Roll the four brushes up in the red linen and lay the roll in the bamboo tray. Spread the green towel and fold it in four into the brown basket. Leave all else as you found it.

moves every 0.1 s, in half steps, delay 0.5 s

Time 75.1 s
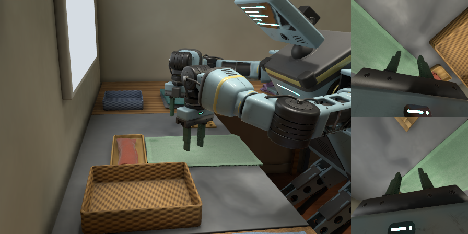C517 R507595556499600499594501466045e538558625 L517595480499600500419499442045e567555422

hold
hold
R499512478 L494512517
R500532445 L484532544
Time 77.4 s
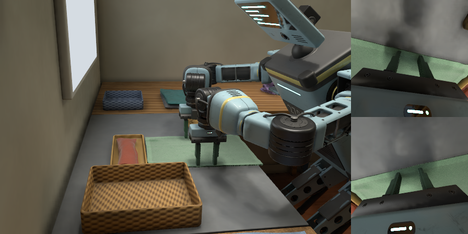C517 R519614547500600499599500512045e538566622 L527614489500600500401500487045e567565424

R500504500500500500490 L500506498500500498490
R500506500500500500491 L500504498500500500491
R498506500500500500492 L500506498500500500494
R500506502500500498495 L498506500500500500495
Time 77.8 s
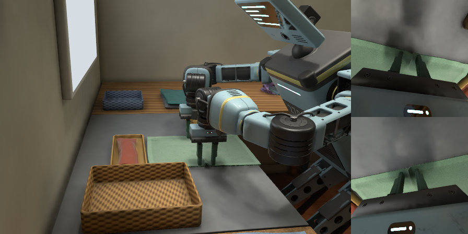C517 R519614547500600500599500512027e537565622 L527614490500600499401500487028e566565424

R500504502
hold
R498506502502500500500
hold
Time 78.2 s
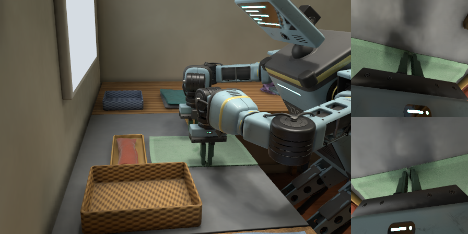C517 R519614547500600499599500512009e538566622 L527614490500600500401500487011e567565424

hold
R482462499499500506500 L482462497497500506500
R466420497498500512500 L466420495496500512500
R458396496498500516500 L458398494498500516500
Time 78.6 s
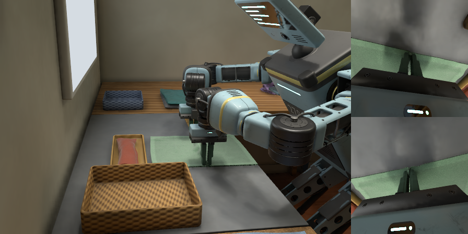C517 R519614547500600499599500512005e538566622 L527614490500600500401500487008e567565424

R460396496500500516500 L460398494498500516500
R454398496499500518500 L454400494498500516500
R448402497497500518500e498442488 L448402495497500518490e494442515
R442406496497500520500e500444486 L444406494497500520500
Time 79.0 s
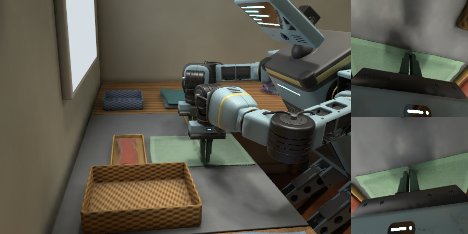C517 R517608547497600499599503512005e537564622 L524608489497600499401497487005e566564424

R440408495497500522500e501450482 L440406494497498522500
R438408493497500522500e503452480 L438408493497498522500e498472514
R444416494497498522500 L446418494497500522500e497458520
R482466499500498516500 L484468502498500516500
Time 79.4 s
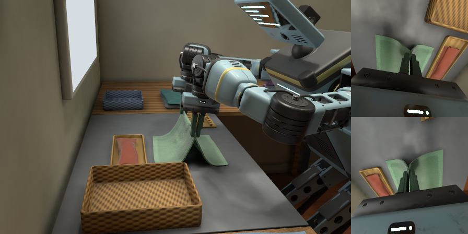C517 R507586546485599498598515512005e536553619 L515586488486599498402485487005e564553426

R527518506499500508500 L527516508
R555562510 L557562508
R567576510501500496500 L568576508501500496500
R573582510501500492500 L571582510501500492500
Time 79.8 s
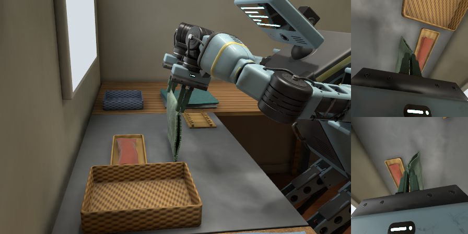C517 R494566545471596496595529512005e536541615 L502566487471596496405471487004e562543431

R573582510501500492500 L573582510501500492500
R571582510501500494500 L573582510501500494500e513538478
R572580508501500494500 L574582508501500494500e515534478
R574580508501500492500 L573580510501500492500
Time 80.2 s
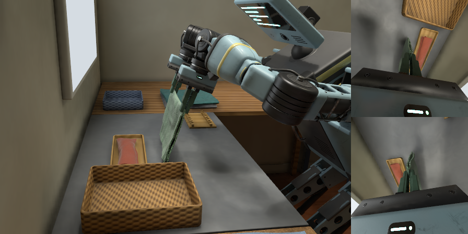C517 R500571547466594495593535512005e537542619 L509571488466594495407465487004e564542428

R573578510501500492500 L573578510501500492500
R565568509501500492500 L565568509501500492500
R557556508501500492500 L557556508501500492500
R553548508501500492500 L553548508501500492500
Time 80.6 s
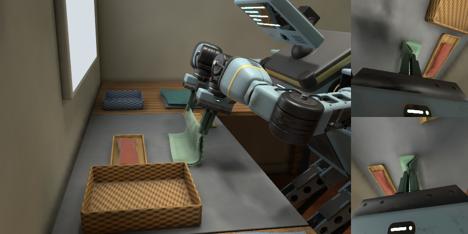C517 R516589549470595496594530513005e538552625 L524589490470595496406470487004e567552422

R549542507501500492500e503522507 L549542507501500492500
R532526505e501510504 L532526505
hold
hold
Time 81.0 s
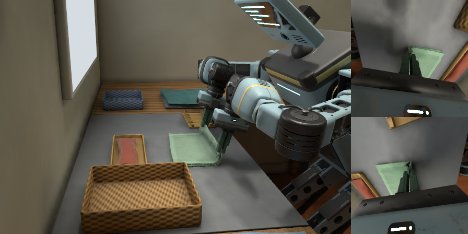C517 R531605550475597497596525513005e539560628 L539605492475597496404475486004e569560419

hold
hold
R500500500500500500525 L500502500500500500526
hold
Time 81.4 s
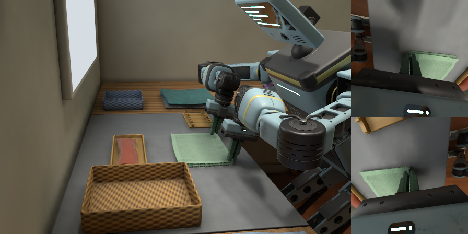C517 R540612552479598497597521513004e540565629 L547612493479598497403479486004e570565419

hold
hold
R500494500500500498500 L500494498500500498500
R501468504501500492500 L499466494501502492500
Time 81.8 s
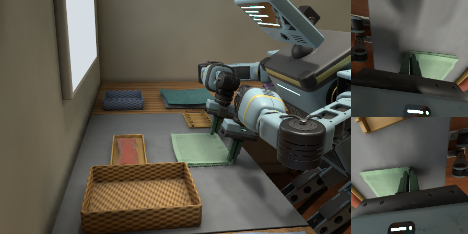C517 R539612552479598497597521513004e540565629 L547612493479598497403479486006e570565419

R499440510502502484500 L496440487502504484500
R488440516503506482500 L473442478502508484500
R475456519500510486500 L450458471500512486500
R467468522500514488500 L436468467500514486500e500476498
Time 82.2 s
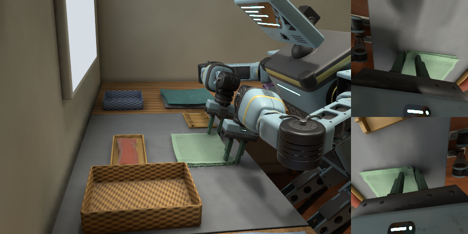C517 R539612552479598497597521513029e540565629 L547612493479598497403479486030e570566419

R465472521502516488500 L432470466500514488500
R467472520502514488500 L432470466502514488500
R469472518501514490500 L438472469501514490500
R480484511501510494500 L462484481501508494500
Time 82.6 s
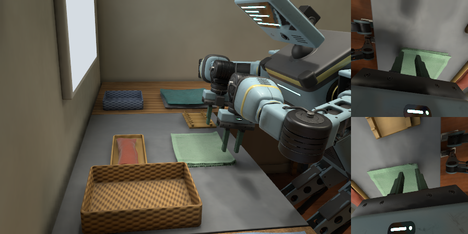C517 R538601554489599499599511510029e540560630 L544602490489599499401489491030e571561417

hold
R500500500 L500500500
hold
R501500496500504500520 L497502506498506502520
